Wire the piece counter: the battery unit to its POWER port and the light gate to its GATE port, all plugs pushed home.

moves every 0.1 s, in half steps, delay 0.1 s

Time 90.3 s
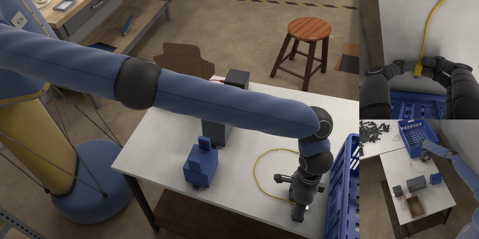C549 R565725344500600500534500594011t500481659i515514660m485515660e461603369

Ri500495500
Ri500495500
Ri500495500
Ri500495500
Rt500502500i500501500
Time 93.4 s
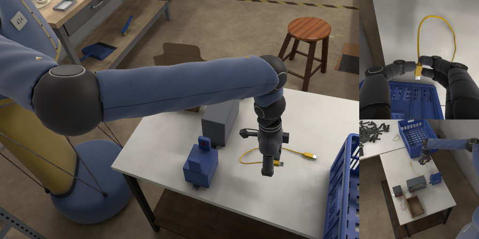C549 R546697370514599496535499594006t500483658i515508661m485515660e441578333

R433454571498500482500
R430458568500500484500e462490461
R424462566502500486500e464488466
R420466563501500490500e473492475
R417472559502500496500e482492484
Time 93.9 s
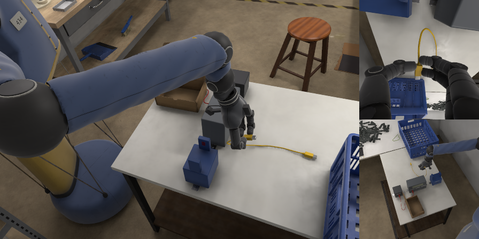C549 R528686387530595494535495594006t500483658i515508661m485515660e429573320

R417476559e487480490
R415482557e493486495
R409488554504500504500e491494493
R409490552e491494493
R406500544503500506500
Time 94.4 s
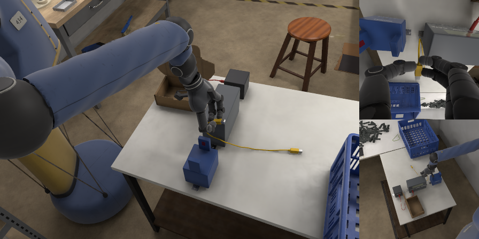C549 R504682402531595496535493594006t500483658i515508661m485515660e425570317

R405510537505500509500
R409522522507498513500
R411534506508498517500
R415546486510500519500
R423554471512500521500
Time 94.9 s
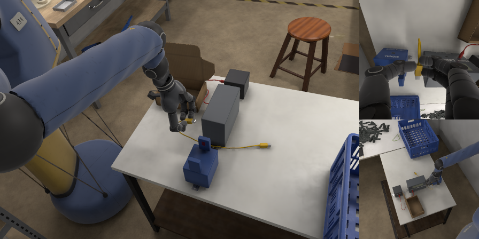C549 R480688407522598501535491593006t500483658i515508661m485515660e421573313

R433562456512500519500
R447564450512498517500
R462570441510498517500
R481572439508500515500
R510564451507500509500t500508496i500492496m500492496e476522483
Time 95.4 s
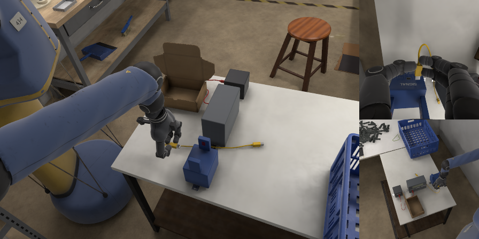C549 R466706394505599511536488593006t500483658i515508661m485515660e406583301

R532548469
R526524487t500509495i500491495m500491496
R508504499t500510495
hold
Rt500508497i500492496m500493497
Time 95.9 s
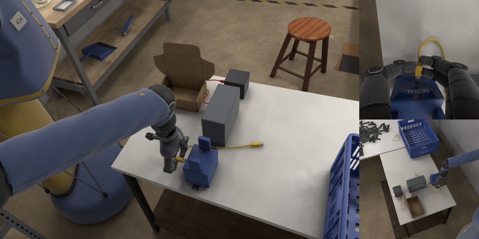C549 R470715388502599513536487592006t500483658i515508661m485515660e405587300

R498498500500500500500
Rt500508496
R502498500m500492496
R508496499
R510494497
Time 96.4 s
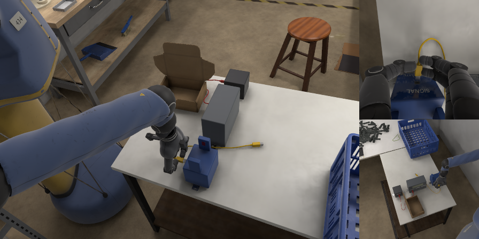C549 R471715388502599514536486592007t500483658i515508661m485516661e405587300

R508496497500500498500
R506498497
R504498498
R504498500
R504498498
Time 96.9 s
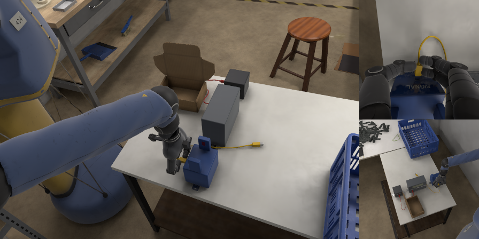C549 R473715387503599514536486592007t500483658i515508661m485516661e405587300

hold
R500496500t500509496
Rt500510495i500491495m500491496
Rt500511494i500490494m500490495
Ri500489494
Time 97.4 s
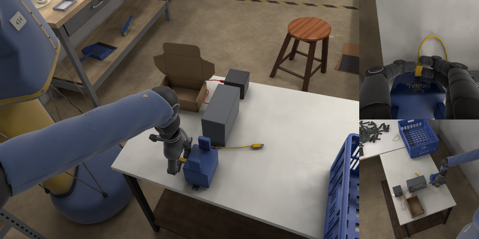C549 R474715387503599514536486592007t500483659i515508661m485516661e405587300

Rt500513493i500488493m500488494
R502498500t500515491i500486492m500486493
R506498499t500516491
R508496497
R511496495
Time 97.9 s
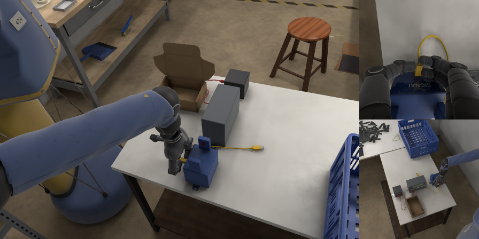C549 R474715386503599514536486592006t500483658i515508661m485515660e405587301

R513496493
R515496494
R513498495500500500500
R508500497
hold
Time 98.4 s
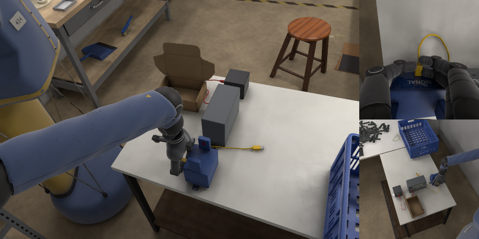C549 R476715386503599514536486592006t500483658i515508661m485515661e406587301

hold
R508498497
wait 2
R502498500
R498496502
R498498502
R496498502
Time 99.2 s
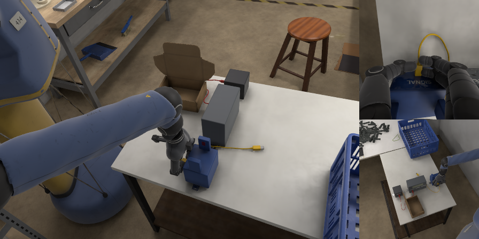C549 R476715386503599514536486592006t500483659i515508661m485515661e406587301

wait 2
Rt500514492i500489493m500488493
R498500504t500505496i500500496m500496496
Rt500495499i500512499m500506499
Rt500491501i500514500m500509500
Rt500490501i500516501m500509500
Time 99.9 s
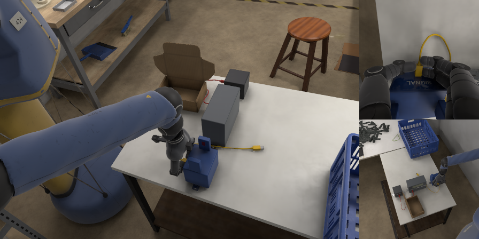C549 R476715386503599514536486592012t500481657i515514659m485518660e406587301

R498496502i500509501
Rt500498500i500504500m500502500
hold
R500496500i500499500
R502498500
hold
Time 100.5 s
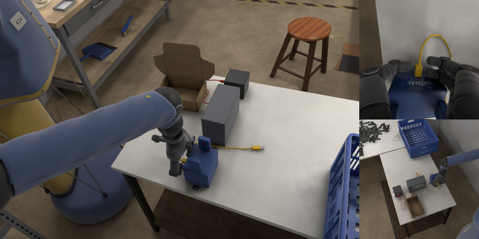C549 R476715386503599514536486592029t500474658i515525660m485525660e406587301

hold
hold
R490466503t500496500i500504500m500504500e489486493
R481434508496500496500e478476485
R480408516489498487500t500497500e483470492
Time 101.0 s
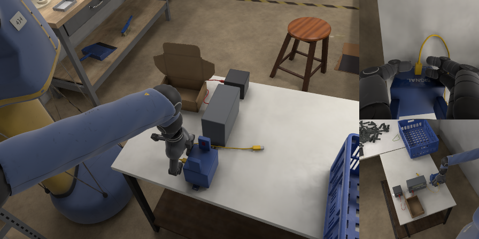C549 R475711386504599514536486592032t500472659i515526660m485526660e405586300

R489400527480496480500
R512400538477494473500
R539410547477494473500
R562422552484494480500e567460548
R581432550491492487500e563458550
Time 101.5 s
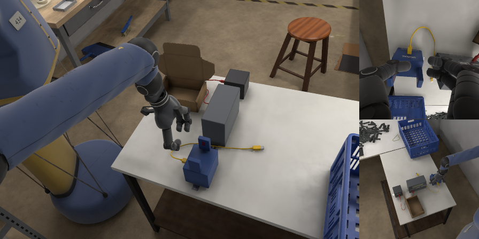C549 R479686394524597498530494595036t500470659i515528660m485529660e408577303

R596448539495490493500
R606464526496490496500
R611482513498490498500
R611502501498490498500e544498539
R609524496498492500500
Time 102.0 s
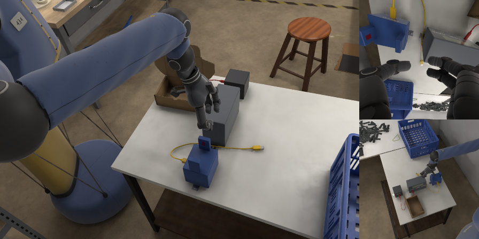C549 R507677401528596497521497598036t500470659i515528660m485529660e424570316

R605540494498492502500
R595558495498492504500
R583568497498494502500e549534548
R564562501e540530541
R544548501
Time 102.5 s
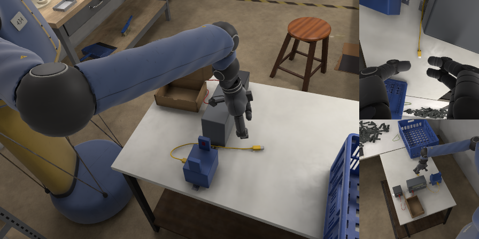C549 R534692401525597497514499599036t500470659i515528660m485529660e438574329

R522526501
hold
R496498500500500498500
hold
hold
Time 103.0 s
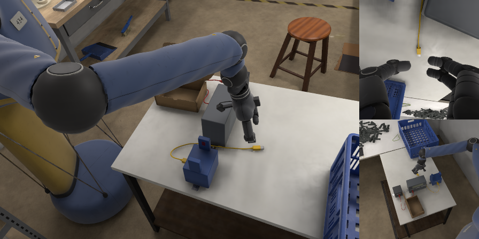C549 R538696401526597498514499599036t500470659i515528660m485529660e441577333

hold
hold
R498498502
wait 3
R513508495499500490500
R527522489496498479500
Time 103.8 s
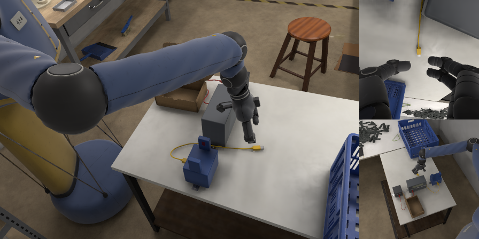C549 R540698400529596497514498599036t500470659i515528660m485529660e441578332

R534542486493492473500
R534552488491486475500
R521550494492480501500e516522522
R508534501497480530500e542504553
R497518508501486546500e556502575
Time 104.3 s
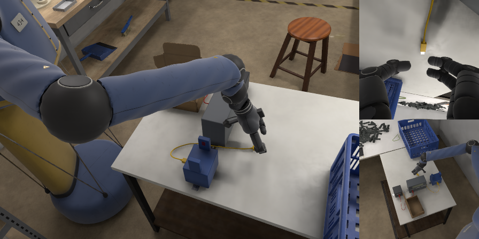C549 R547710398536593496502503600036t500470659i515528660m485529660e442584333

R489504511504494551500e560502588
R478502514503498543500e552508574
R476496513503500529500e532510552
R481496508500502514500e519504530
R490498503499500506500e512504517
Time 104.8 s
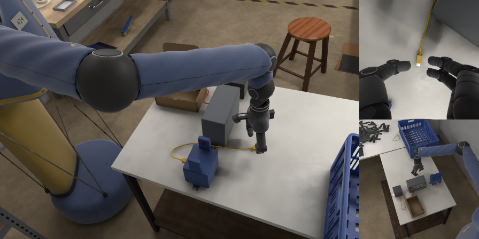C549 R542712400502600500498500600036t500470659i515528660m485529660e452583349

Re509506513
hold
R500500502t500503500i500498500m500497500
R498510502t500504499i500498499m500498499
R496528502500502500500t500502500i500498500m500497500
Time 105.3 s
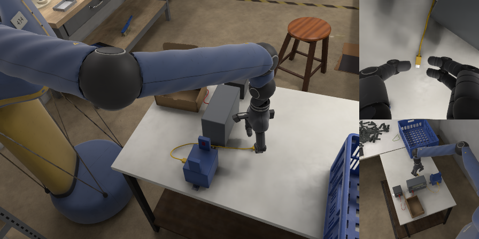C549 R542712401500600500497500600034t500471658i515527660m485527660e454584351

R496534502t500502499i500498499m500499499
R498532504t500505499i500496499m500497499
R498528504t500507497i500495498m500495498
R496524502t500499500i500499500m500499500
R498518500t500496501i500502501m500501501
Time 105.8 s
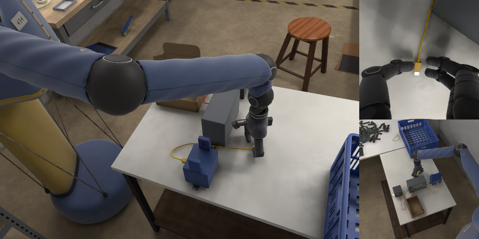C549 R542722401500600500498500600022t500478656i515523658m485523658e455589353

R498512500t500495503
R498508502m500502501
R498504502t500499501
R498504502
Ri500501501m500501501
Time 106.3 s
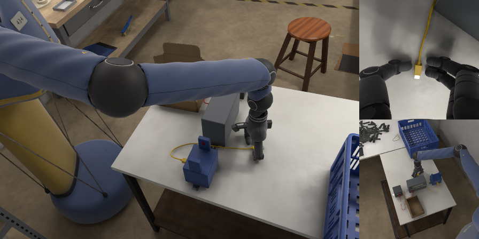C549 R542725401500600500498500600029t500473658i515525659m485525659e455592353

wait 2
R498502502t500505501i500496501m500496501
R498500502
Ri500496501m500496501
Rt500503500i500495500m500495500
Ri500495500m500495500
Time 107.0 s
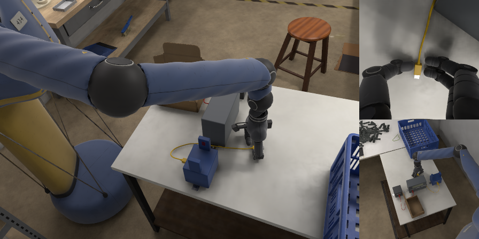C549 R542724401500600500498500600021t500478659i515521660m485521660e455591353

Rt500503500i500495500m500495500
Rt500503500i500496500m500496500
R496500502t500503501i500496501m500496501
Rt500499501i500496501m500501501
Rt500498500i500496500
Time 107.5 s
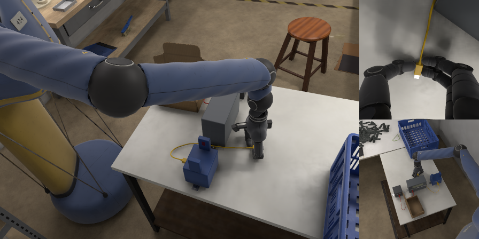C549 R542724401500600500498500600011t500481658i515515660m485515660e455591353

Ri500495500
Ri500495500m500501500
Ri500499500
Rt500505499i500498499m500497499
Rt500509496i500496497m500494497
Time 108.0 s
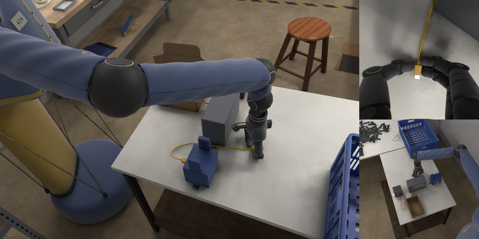C549 R542724401500600500498500600011t500479658i515510660m485516660e455591353

R496494502t500512494i500493496m500491496
R498486502t500511495
R498478502
R498476500i500492496e505486507
R498472500m500491496e505484507
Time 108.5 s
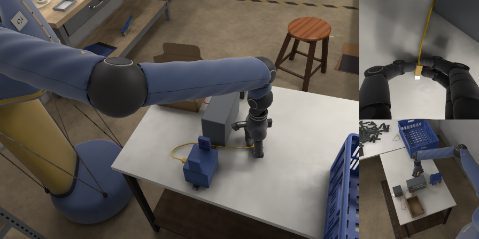C549 R542723401500600500498500600007t500483657i515510659m485515659e454590353

R498470502t500510495e504490502
R498480502e504502502
hold
hold
hold
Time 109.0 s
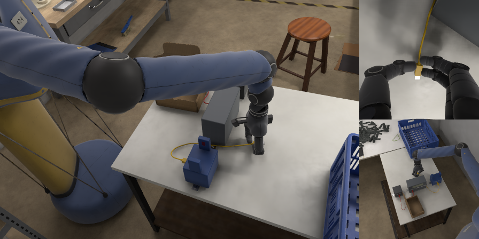C549 R542718401500600500498500600007t500483657i515510659m485515660e454587352

hold
hold
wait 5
R487468492
R476438485
R466418482499502494500
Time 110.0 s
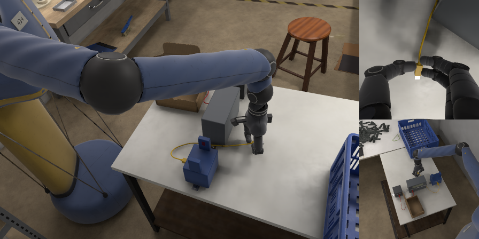C549 R540714399500600500498500600007t500483657i515510659m485515660e453586350

R458410483497502488500e457452439
R451414488498504482500
R442420495499506478500
R431432504497506475500
R422444515499508478500
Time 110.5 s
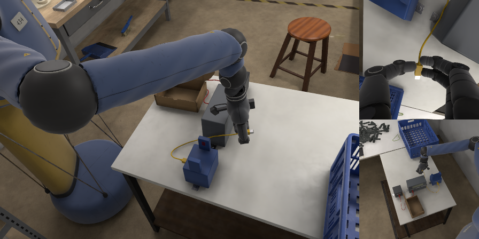C549 R528692396517599498502502600007t500483657i515510659m485515660e439574331

R415456524500508482500e448488448
R410466528502508486500
R408474532503510494500
R406482533504510500500
R407492536504510502500e485500486
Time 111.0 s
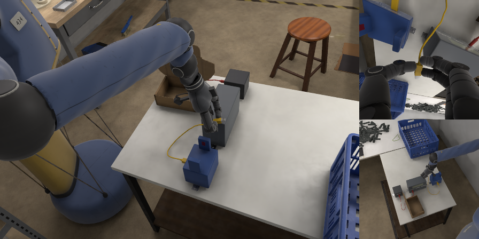C549 R504682402530595496511500599007t500483657i515510659m485515660e425571317

R411502538506510505500e494502495
R416516545507512507500e504508502
R426530552509510509500e513514512
R441544560510510515500
R457556561514508520500
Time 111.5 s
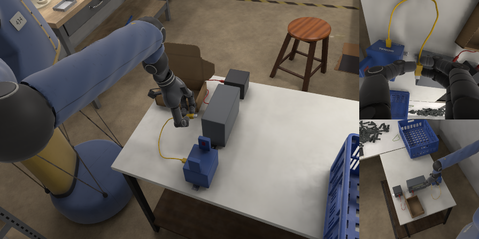C549 R482687413526597500521495598007t500483657i515510659m485515660e425571317

R479566560516508522500
R496574556515508524500
R519578544511506523500e537546532
R535574528510504519500e533538532
R544560505507504511500
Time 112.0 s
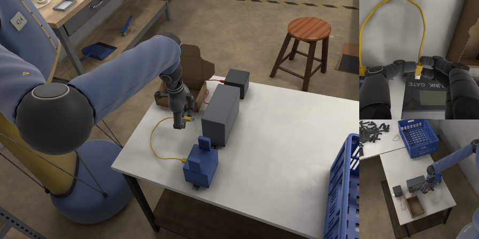C549 R480706427506599509529490595007t500483657i515510660m485515660e435582326

R542544485
R524524483502500500500
hold
hold
hold
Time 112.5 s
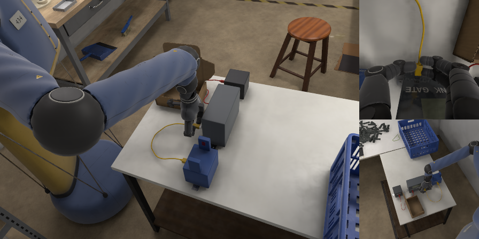C549 R487715426502599512531488594007t500483657i515510660m485515660e438586328

R506498501500504496500
R510498499500506496500
R508498497500504498500
R506498499500502498500
R504498498
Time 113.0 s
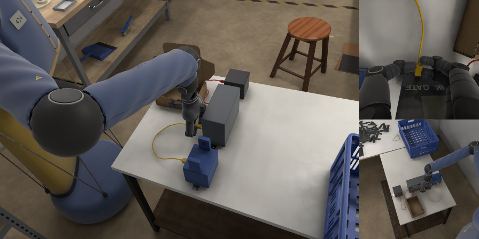C549 R489715425504599512533487593007t500483657i515510660m485515660e437587328

R504496498
R504496498
R504498498
Rt500508496i500493496m500492496
Rt500509496i500492496m500491496
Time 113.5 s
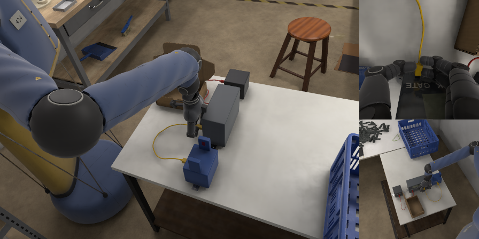C549 R491715424505599512534487593007t500483657i515510660m485515660e437587328

R500496502t500510495i500491496m500490496
hold
Rt500512494i500490495m500489495
R502496500t500514492i500488493m500487493
R506496499t500515492i500487493
R508496497m500486493
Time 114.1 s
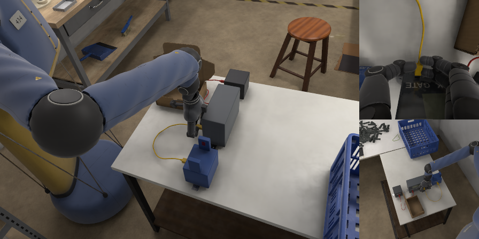C549 R491715424505599512534487593007t500483658i515510660m485515660e437587328

R511496495
R513496495
R515496496
R513498495
hold
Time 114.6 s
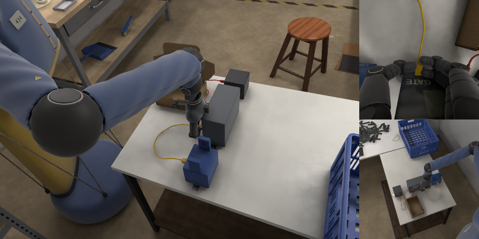C549 R493715424505599512534487593006t500483658i515510660m485515660e437587328

hold
hold
R508496497
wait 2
R504496500
R500496502
hold
R498496502
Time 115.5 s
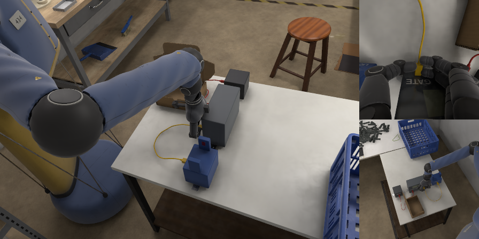C549 R493715424505599512534487593006t500483658i515510660m485515660e437587328

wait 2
Rt500513493i500490494m500488494
Rt500504497i500500497m500497497
R500498502t500494501i500511500m500506499
Rt500490502i500514500m500509499
Rt500490503i500514501m500510500
Rt500494501i500507501m500508501
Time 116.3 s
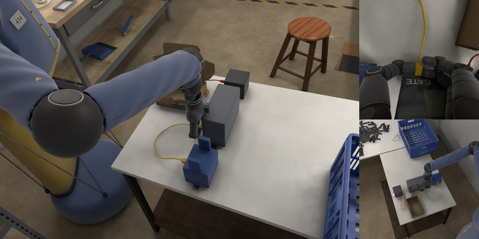C549 R493715424505599512534487593017t500479658i515518659m485519659e437587328

Rt500499499m500506500
Rm500503500
R498496502
hold
Rm500499501
hold
Rm500498501
R494482503t500491500i500509500m500508500e498488498
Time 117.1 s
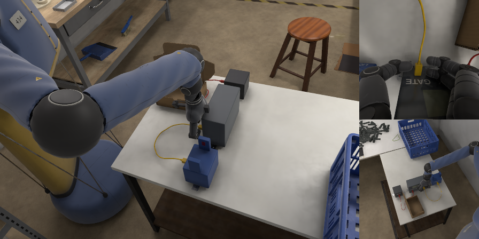C549 R493715424505599512534487593030t500474658i515525660m485527660e437587328

R485456508498500496500t500487506i500518511m500520511
R472432517497500488500t500484513i500513511m500514511
R457418527497502477500t500488512i500507508m500506508
R444418536495502471500i500504504m500502504e482470482
R435422541495502469500t500495504e493468495
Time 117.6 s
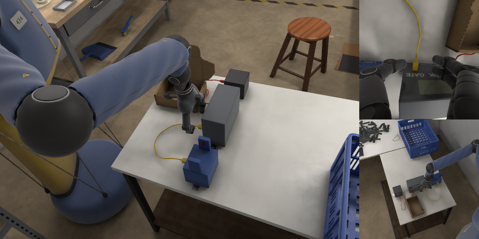C549 R487702427515598511533485593061t500457670i515540671m485542671e434581324

R430430546495502469500t500499501i500503502m500502502e507470511
R424440550495502473500e521474525
R430448548496500479500t500502498e532474538
R441464539497500490500t500501499e532476540
R459478527e523484531
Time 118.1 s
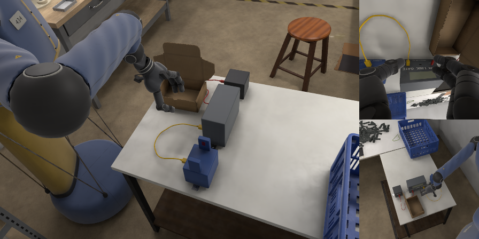C549 R470685438540591507529480593067t500455672i515544673m485544674e438573330

R483488512e507492511
hold
R498498502500500500500
hold
hold
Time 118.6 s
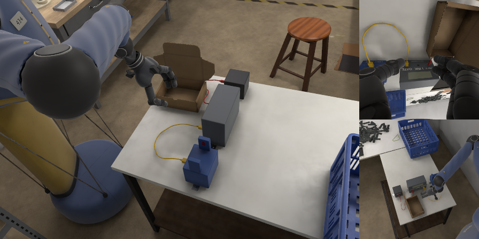C549 R465682441541591507529480593066t500455672i515544673m485544674e441570334

hold
hold
hold
hold
hold
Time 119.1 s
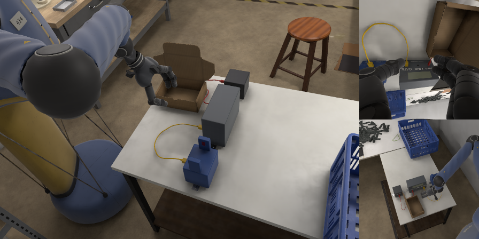C549 R465682441541591507529480593066t500455672i515544673m485544674e441570335

hold
hold
hold
hold
hold
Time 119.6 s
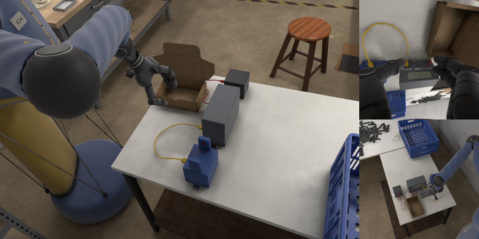C549 R465682441541591507529480593066t500455672i515544673m485544674e441570335

done
